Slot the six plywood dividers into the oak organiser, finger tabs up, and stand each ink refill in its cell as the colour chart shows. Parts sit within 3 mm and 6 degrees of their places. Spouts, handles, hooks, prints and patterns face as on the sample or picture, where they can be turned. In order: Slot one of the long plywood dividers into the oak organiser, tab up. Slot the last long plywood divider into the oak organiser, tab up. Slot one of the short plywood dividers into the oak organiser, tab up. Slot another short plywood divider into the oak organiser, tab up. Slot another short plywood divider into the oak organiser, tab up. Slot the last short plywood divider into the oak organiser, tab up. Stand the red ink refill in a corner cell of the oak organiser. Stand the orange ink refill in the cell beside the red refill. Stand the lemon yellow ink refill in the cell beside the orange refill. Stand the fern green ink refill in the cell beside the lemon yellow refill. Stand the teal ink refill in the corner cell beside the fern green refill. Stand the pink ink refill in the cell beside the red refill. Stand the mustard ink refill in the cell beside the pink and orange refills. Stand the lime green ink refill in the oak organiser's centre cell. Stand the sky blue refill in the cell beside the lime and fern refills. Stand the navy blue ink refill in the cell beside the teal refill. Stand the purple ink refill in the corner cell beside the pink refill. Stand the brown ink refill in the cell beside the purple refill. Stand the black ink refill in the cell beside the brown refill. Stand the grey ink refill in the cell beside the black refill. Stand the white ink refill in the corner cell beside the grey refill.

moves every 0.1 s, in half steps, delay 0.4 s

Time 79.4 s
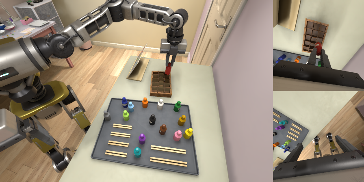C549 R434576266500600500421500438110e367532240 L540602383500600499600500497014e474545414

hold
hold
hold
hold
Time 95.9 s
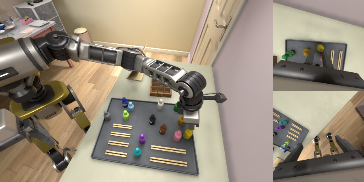C549 R434576266500600500421500438110e367532240 L551617303527596490468499405025e492581363

hold
hold
L500500502
hold
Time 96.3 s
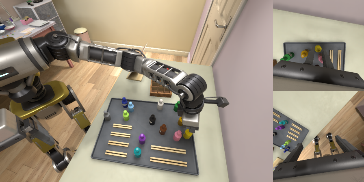C549 R434576266500600500421500438110e367532240 L551617301528595490464500407025e492581362

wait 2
L500514498
L498526496
L498530496
L500528498
L500526500
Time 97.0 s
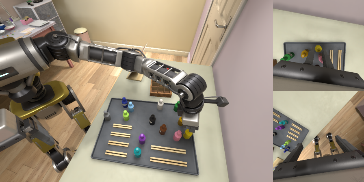C549 R434576266500600500421500438110e367532240 L551617302528595490465500407025e492581363

L500524500
L500514500
hold
hold
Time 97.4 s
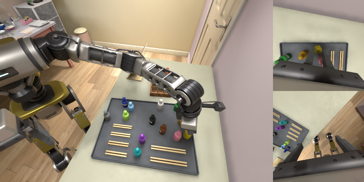C549 R434576266500600500421500438110e367532240 L551623301528596490465500407025e491583362

L500500500500500500474
hold
hold
hold
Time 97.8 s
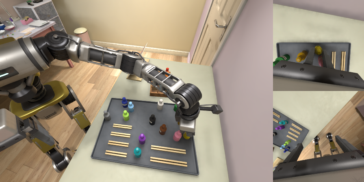C549 R434576266500600500421500438110e367532240 L551627301528596490464500407025e491584363

L500496500
L500476500
L500448500
L500422500
L499410506500498502500
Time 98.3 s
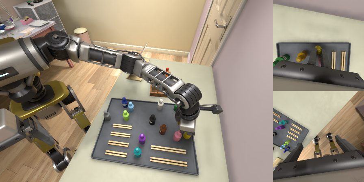C549 R434576266500600500421500438110e367532240 L551627301528596490464500407014e491584363

L497416530500492502500
L492432562500482502500
L489462595500472502500
L487488615502468502500
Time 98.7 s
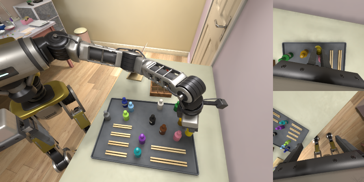C549 R434576266500600500421500438110e367532240 L551616301528595490465500406014e492580362

L486500623502466502500
L486502623502464502500
L484502623500464502500
L484500623500464502500
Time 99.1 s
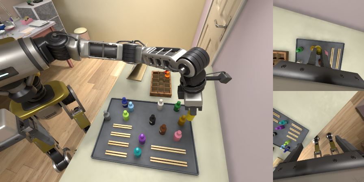C549 R434576266500600500421500438110e367532240 L549602314528596493477499403014e493575371

L486498623502464500500
L486500621502466498500
L484500621500466498500
L485500615500468498500
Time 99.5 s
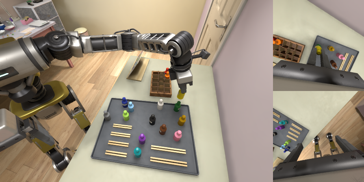C549 R434576266500600500421500438110e367532240 L546602340528596501503500400014e488572394

L489510587500476498500
L495520554502484498500
L497516526502492500500
hold
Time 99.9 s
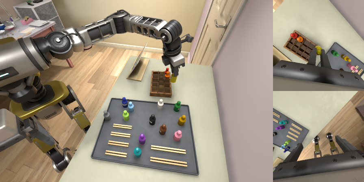C549 R434576266500600500421500438110e367532240 L543603367527596508529500404014e477557414

hold
hold
hold
hold
